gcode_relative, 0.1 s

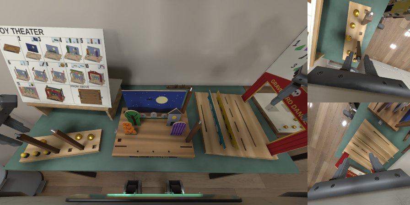R 289 -366 282, -1 1 -100, 71 71 0, 60. L 245 406 195, 0 0 -100, -99 -14 0, 32. Base. Head 0 52. Camera 115 0 528, 61 0 -79, 0 -100 0

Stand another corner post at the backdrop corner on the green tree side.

T2 G91 G1 X0.3 Y-0.1 Z-8.0
